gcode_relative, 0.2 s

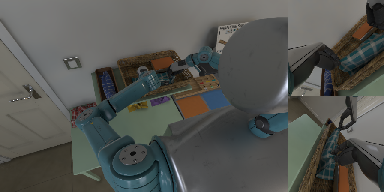R 491 -137 469, 24 1 -97, 29 95 8, 0, tips 14 54 119, 26 56 126, 3 50 123. L 491 58 487, 25 0 -97, -97 4 -25, 0, tips 17 -46 122, 20 -57 126, 4 -49 123. Base. Camera -12 260 1095, 53 -24 -81, -33 -94 6

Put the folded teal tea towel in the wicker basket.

T1 G91 G1 X1.5 Y0.1 Z-2.8 A-0.2 B0.1 C-0.3 S0.1
T2 G91 G1 X1.6 Y0.6 Z-2.5
